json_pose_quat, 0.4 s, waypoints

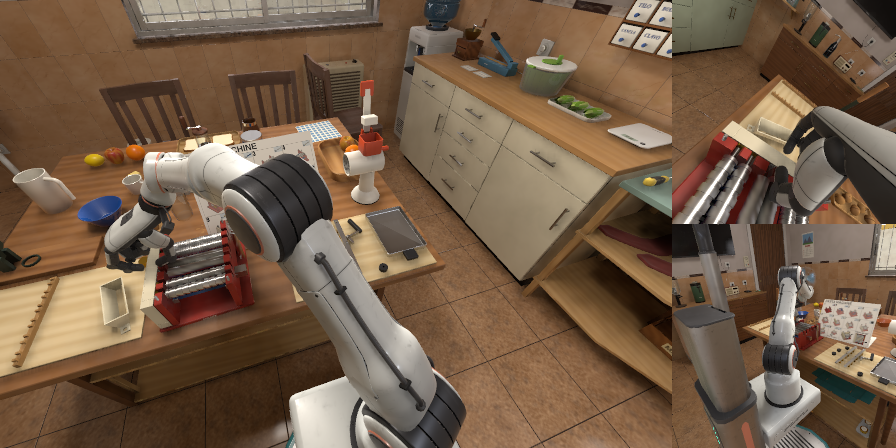R 570 467 122, 0 2 -100, -3 100 2, 14, tips 25 43 154, 25 91 156, 9 64 89, -15 61 79, -31 60 72. Base. Head -18 46. Camera 19 134 725, 66 -21 -72, -30 -95 0
{"arm": {"position": [0.570, 0.467, 0.122], "rotation": [0.002, -0.016, 1.000, 0.010], "gripper": 0.014, "thumb": [0.025, 0.043, 0.154], "index": [0.025, 0.091, 0.156], "middle": [0.009, 0.064, 0.089], "ring": [-0.015, 0.061, 0.079], "little": [-0.031, 0.060, 0.072]}, "base": [0.000, 0.000, 0.000], "head": [-0.308, 0.800]}

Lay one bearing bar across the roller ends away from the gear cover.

{"arm": {"position": [0.571, 0.467, 0.157], "thumb": [0.025, 0.041, 0.154], "index": [0.025, 0.092, 0.156], "middle": [0.009, 0.061, 0.100], "ring": [-0.014, 0.059, 0.088], "little": [-0.031, 0.057, 0.078]}, "head": [-0.306, 0.801]}
